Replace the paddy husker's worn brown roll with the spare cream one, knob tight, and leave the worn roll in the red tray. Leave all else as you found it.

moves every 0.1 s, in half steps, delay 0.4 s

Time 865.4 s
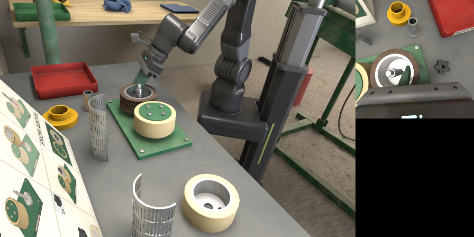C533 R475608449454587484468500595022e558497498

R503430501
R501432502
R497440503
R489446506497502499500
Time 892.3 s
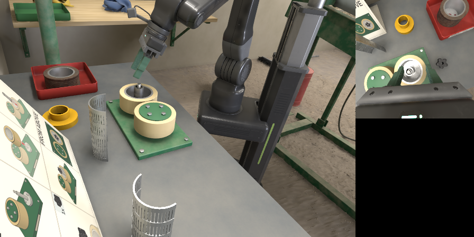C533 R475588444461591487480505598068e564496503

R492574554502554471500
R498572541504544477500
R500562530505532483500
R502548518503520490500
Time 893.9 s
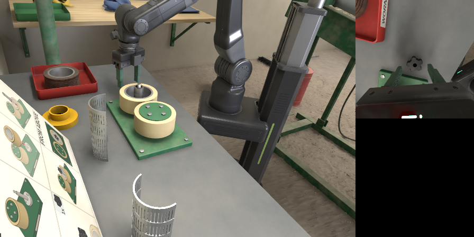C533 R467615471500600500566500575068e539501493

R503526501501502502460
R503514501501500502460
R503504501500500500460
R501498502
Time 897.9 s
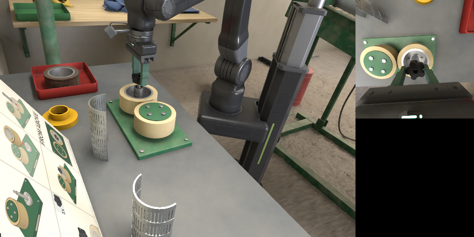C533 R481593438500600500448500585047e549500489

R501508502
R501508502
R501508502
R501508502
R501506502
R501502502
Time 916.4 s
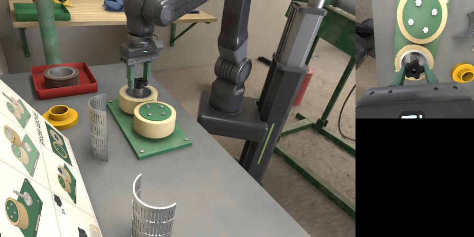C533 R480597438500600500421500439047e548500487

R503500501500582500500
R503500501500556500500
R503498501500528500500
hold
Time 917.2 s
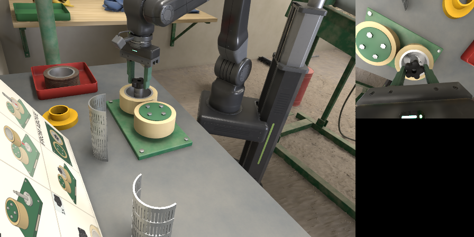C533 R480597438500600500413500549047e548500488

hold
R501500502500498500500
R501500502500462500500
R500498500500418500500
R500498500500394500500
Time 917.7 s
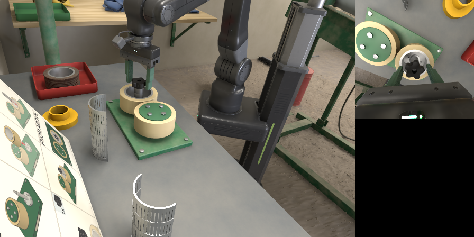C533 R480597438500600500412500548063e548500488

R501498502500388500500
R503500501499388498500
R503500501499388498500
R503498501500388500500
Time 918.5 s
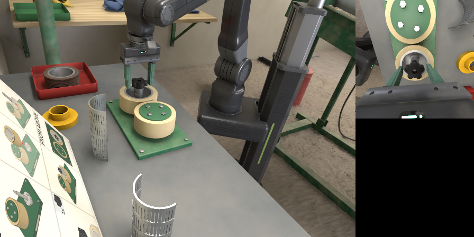C533 R480597438500600500419501442063e548500487

R501498502500388500500
R501498502500388500500
R501498502500388500500
R501498502500388500500
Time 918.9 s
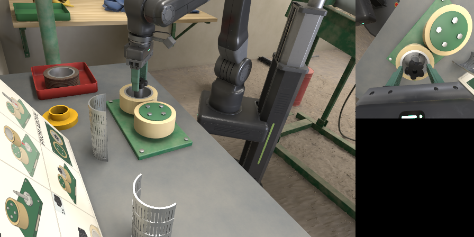C533 R480597438500600500489500401063e548500488

R501498502500388500500
R499500503500386500500
R498500501500386500500
R500498500500388500500
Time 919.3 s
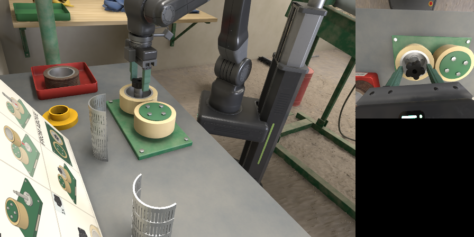C533 R480597438500600500567500425063e549500488

R502498499500390500500
R503498501500406500500
R501500502500430500500
R501500502500460500500
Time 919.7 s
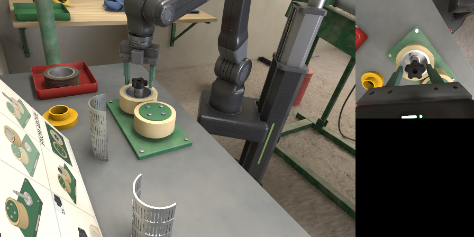C533 R480597438500600500600500500063e548500487

hold
R501498502500498500500
R501498502500500500460
R501498502500500500460
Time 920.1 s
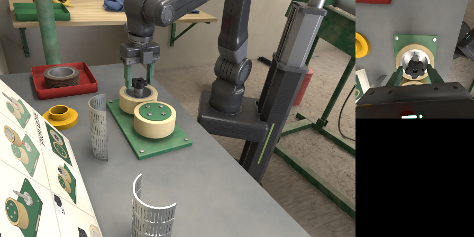C533 R480597438500600500577500563063e548500487

R501500502500500500460
hold
hold
R501498502498500501460
R501498502500502500490
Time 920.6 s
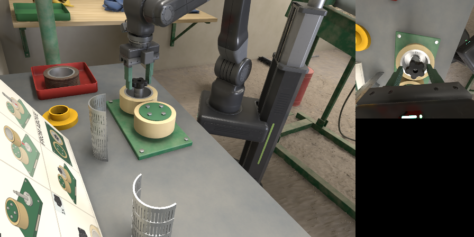C533 R480597438500600500573500568063e548500487

R501498502500518500490
R501498504500542500490
R501498504500568500500
R501498504500588500500
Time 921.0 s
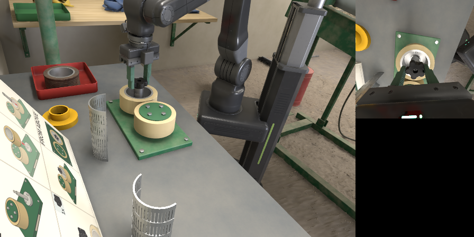C533 R480597438500600500573500568047e548500487

R501498504500598500500
R501498504500600500500
R501498504500600500500
R503498503501598502500
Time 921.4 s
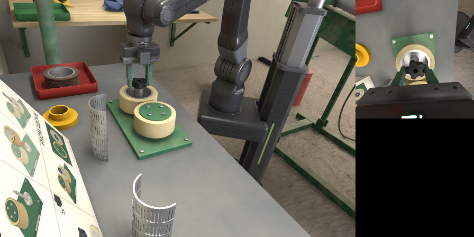C533 R480597438500600500593500537047e548500487

R503498503501598502500
R503498503501600502500
R503498503501600502500
R503498503501600502500
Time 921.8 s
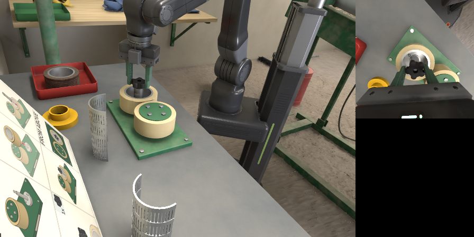C533 R480597438500600500593500464047e548500487

R505498502500600500500
R505498502500600500500
R505498502502600499500
R504498501502600499500
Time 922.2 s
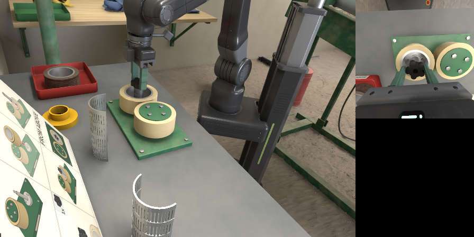C533 R480597438500600500545500411047e548500488

R504498501502598499500
R504498501502598499500
R504498501502588499500
R504498501502574499500
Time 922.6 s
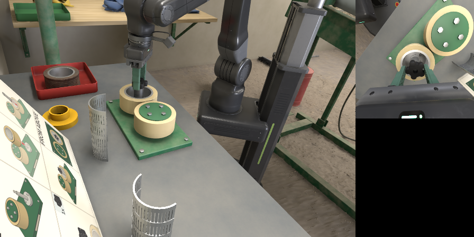C533 R480597438500600500473500404047e549500488

R504498501502556499500
R504498501500542500500
R503498501500534500500
R503498501500532500500
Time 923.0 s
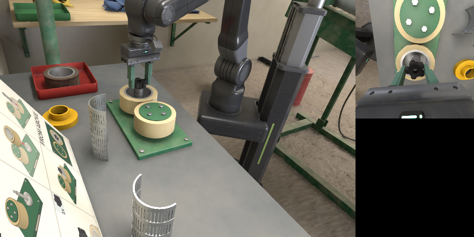C533 R481598438500600500418500442047e549500488

R502498499500532500500
R502498499500532500500
R502498499500534500500
R502498499499534498500
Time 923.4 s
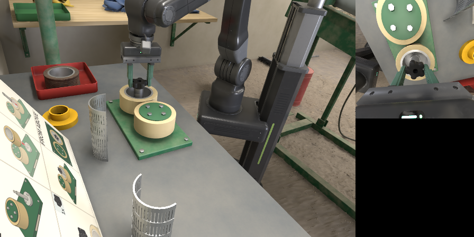C533 R481598438500600500404500470047e549500488

R502498499500536500500
R501498502500494500500
hold
hold
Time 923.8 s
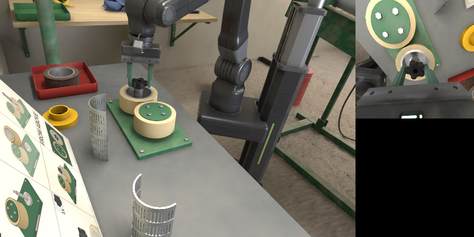C533 R481598438500600500400500493047e549500488

hold
hold
R501498502500500500500
hold
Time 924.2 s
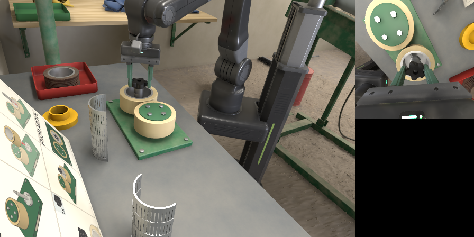C533 R481598437500600500400500494047e549500488

hold
hold
R501498502
hold
hold
hold
R501498502500500500519
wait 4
R501500502
hold
R501486504500496500500
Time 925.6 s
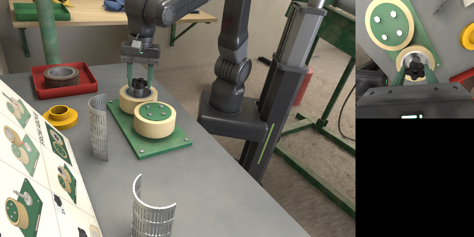C533 R481598437500600500400500494047e549500487

R503468508501496502540
R503454509498500501540
R507446508494502500524
R516444513484508504500
R530446523472516506500
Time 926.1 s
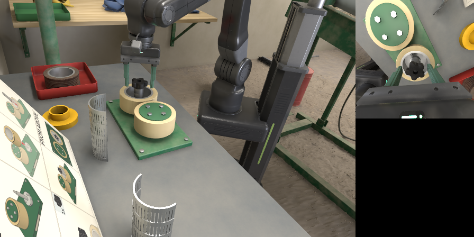C533 R481597437500600500400500493066e549500488

R543450531463520505500
R549452535456522503500
R548460533458520502500
R543468531467516502500
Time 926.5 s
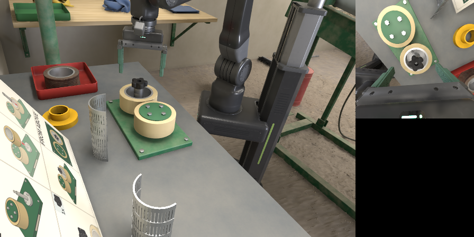C533 R482586439499600494400498495110e554498494

R533480522477512500500
R523488515485508499500
R512494509491504499500
hold
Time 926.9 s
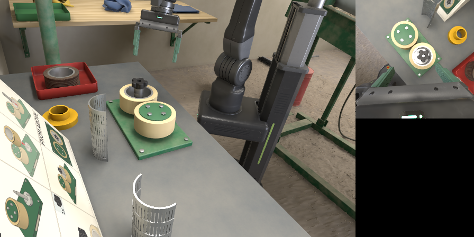C533 R492576446493594466401496512110e572495513

hold
hold
R500500500
hold
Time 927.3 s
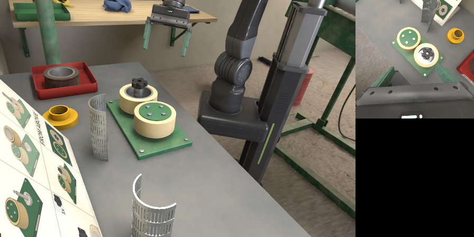C533 R497573450490588454402498519110e582497520

R497502499
hold
hold
hold
hold
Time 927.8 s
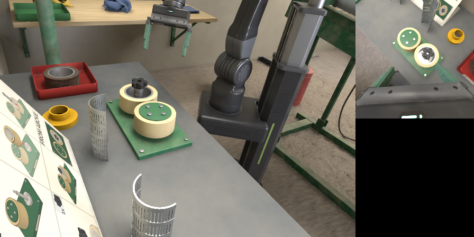C533 R497573450490588454402499519110e582496520

hold
hold
hold
hold
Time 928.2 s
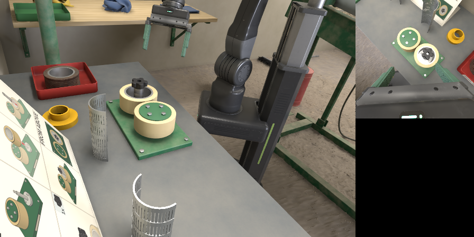C533 R497573449490588454402499519110e581496520

hold
hold
hold
hold
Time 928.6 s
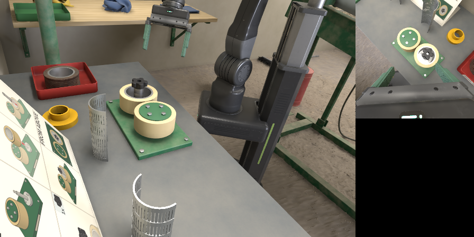C533 R497573449490588454402499519110e581496520

hold
hold
hold
hold
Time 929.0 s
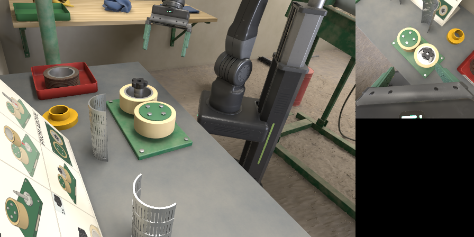C533 R497573449490588454402499519110e581496520

done
